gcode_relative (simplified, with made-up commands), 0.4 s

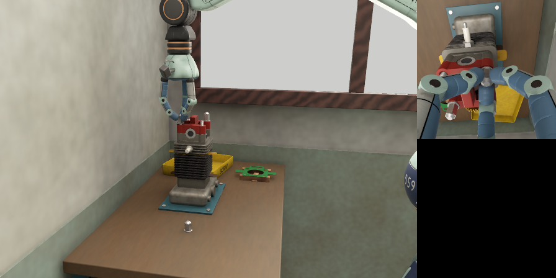R 615 -148 234, -1 -1 -100, 70 -71 0, 8, tips 0 -11 147, 10 6 147, -11 6 146. Base. Camera 520 792 411, 2 -97 -25, -100 -3 1

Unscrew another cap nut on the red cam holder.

G91 G1 X-0.3 Y0.0 Z0.2 A0.8 B0.2 C49.0 S0.0
